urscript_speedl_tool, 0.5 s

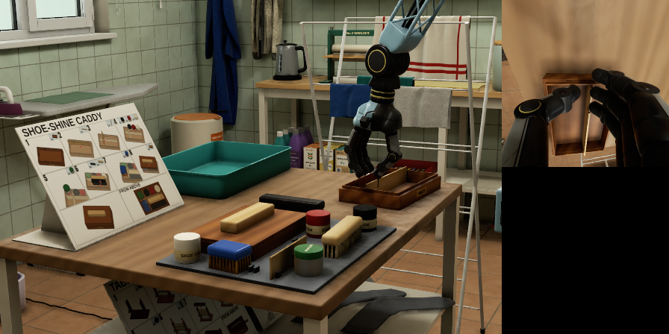R 296 447 1939, -11 99 9, -82 -14 56, 13, tips 0 -20 175, 30 18 178, 0 17 178, -30 17 178. Base. Camera 1408, 0 22 98, 100 2 0

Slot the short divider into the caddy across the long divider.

speedl(in_tool([0.281, -0.038, -0.006, 0.04, 0.00, -0.05]), a=5)
rq_move(232)
set_thumb([0.000, 0.000, 0.000])
set_index([0.000, 0.000, 0.000])
set_middle([0.000, 0.000, 0.000])
set_ring([0.000, 0.000, 0.000])
set_base([0.000, 0.000, 0.000])
